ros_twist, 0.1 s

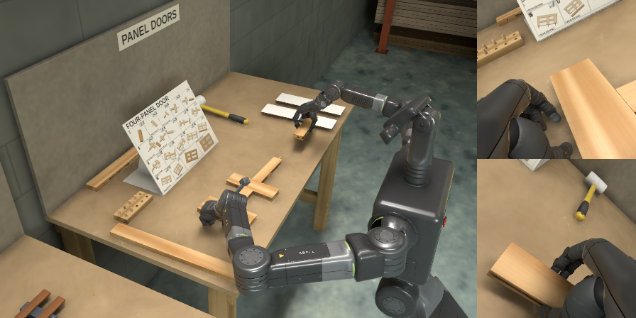R 511 -554 80, 0 0 -100, 100 2 0, 37, tips 15 21 124, 23 73 125, 6 73 125, -10 42 56, -22 42 51. L 584 75 16, -2 -31 -95, -100 7 0, 17, tips 15 -24 124, 15 -69 125, 6 -43 75, -10 -40 66, -21 -39 60. Base. Camera -14 1115 1100, 37 -74 -57, -89 -46 1

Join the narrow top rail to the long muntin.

right_twist: {linear: {x: 0.005, y: 0.039, z: 0.000}, angular: {x: 0.00, y: 0.00, z: -0.44}}
right_gripper: {position: 0.023}
right_thumb: {thumb_x: 0.000, thumb_y: 0.000, thumb_z: 0.000}
right_index: {index_x: 0.000, index_y: 0.000, index_z: 0.000}
right_middle: {middle_x: 0.000, middle_y: 0.000, middle_z: 0.000}
right_ring: {ring_x: 0.000, ring_y: 0.000, ring_z: 0.000}
right_little: {little_x: 0.000, little_y: 0.000, little_z: 0.000}
left_twist: {linear: {x: 0.000, y: 0.000, z: 0.000}, angular: {x: 0.00, y: 0.00, z: 0.00}}
left_gripper: {position: 0.017}
left_thumb: {thumb_x: 0.000, thumb_y: 0.000, thumb_z: 0.000}
left_index: {index_x: 0.000, index_y: 0.000, index_z: 0.000}
left_middle: {middle_x: 0.000, middle_y: 0.000, middle_z: 0.000}
left_ring: {ring_x: 0.000, ring_y: 0.000, ring_z: 0.000}
left_little: {little_x: 0.000, little_y: 0.000, little_z: 0.000}
cmd_vel: {linear: {x: 0.000, y: 0.000}, angular: {z: 0.00}}
